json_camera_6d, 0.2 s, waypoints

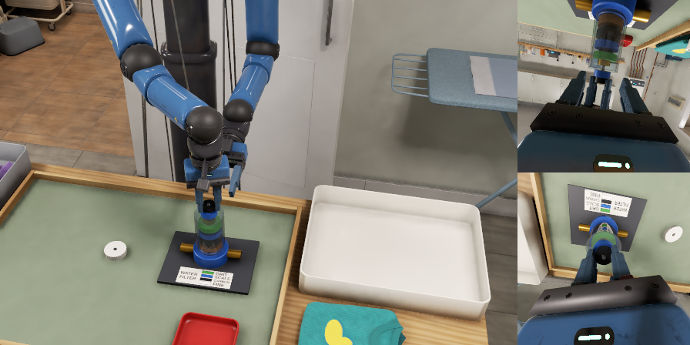R -115 73 1384, -2 77 64, -98 10 -15, 29. L -99 37 1444, -21 85 -49, 98 15 -16, 62. Base. Camera 1134, 1 -77 -64
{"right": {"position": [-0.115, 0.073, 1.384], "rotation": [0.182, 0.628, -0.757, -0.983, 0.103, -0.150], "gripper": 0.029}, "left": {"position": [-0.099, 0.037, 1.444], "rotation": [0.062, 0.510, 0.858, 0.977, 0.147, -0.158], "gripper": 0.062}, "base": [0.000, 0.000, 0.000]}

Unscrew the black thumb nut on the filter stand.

{"right": {"position": [-0.115, 0.072, 1.384], "rotation": [0.178, 0.628, -0.757, -0.984, 0.101, -0.148], "gripper": 0.041}, "left": {"position": [-0.099, 0.037, 1.444], "rotation": [0.062, 0.511, 0.857, 0.977, 0.146, -0.158], "gripper": 0.062}, "base": [0.000, 0.000, 0.000]}
